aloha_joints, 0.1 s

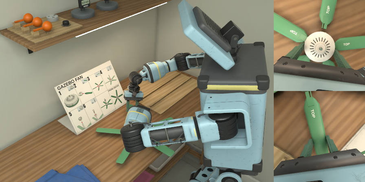R joints 68 37 -75 75 -100 68 -88, 518 -211 32, 2 29 -96, 86 49 17, 44. L joints 84 16 -107 95 -120 53 29, 415 -28 36, 17 -29 -94, -87 -49 0, 97. Torso joints 505. Base. Camera 81 1058 1098, 25 -79 -57, -95 -31 0
[1.458, 0.281, -1.866, 1.661, -2.087, 0.926, 0.512, 0.89, 1.195, 0.649, -1.308, 1.316, -1.739, 1.185, -1.532, 0.40, 0.505, 0.000, 0.000, 0.000]

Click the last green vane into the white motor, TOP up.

[1.458, 0.282, -1.865, 1.661, -2.084, 0.925, 0.509, 0.80, 1.186, 0.654, -1.305, 1.330, -1.740, 1.172, -1.526, 0.31, 0.505, 0.000, 0.000, 0.000]
